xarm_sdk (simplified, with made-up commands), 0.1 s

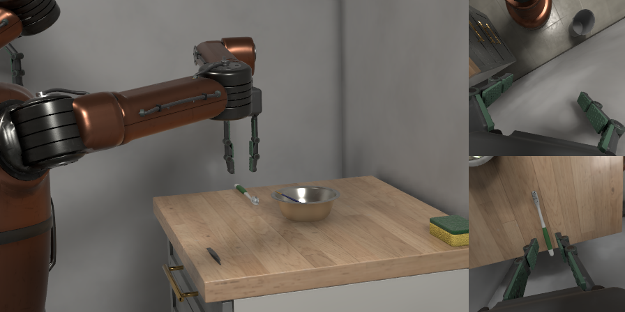R 767 -195 76, 0 1 -100, -71 71 1, 41. L 516 349 275, 0 0 -100, 0 100 0, 138. Camera -804 -1121 480, 84 50 -21, 51 -86 -4
right.set_servo_cartesian([766.7, -195.3, 76.3, 179.7, 0.1, -134.9])
right.set_gripper_position(256)
left.set_servo_cartesian([516.3, 348.7, 275.3, 179.9, 0.0, 180.0])
left.set_gripper_position(850)

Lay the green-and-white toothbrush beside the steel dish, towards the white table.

right.set_servo_cartesian([767.2, -195.3, 65.8, 180.1, 0.2, -134.9])
right.set_gripper_position(219)
left.set_servo_cartesian([516.4, 348.9, 275.0, 180.0, 0.0, 180.0])
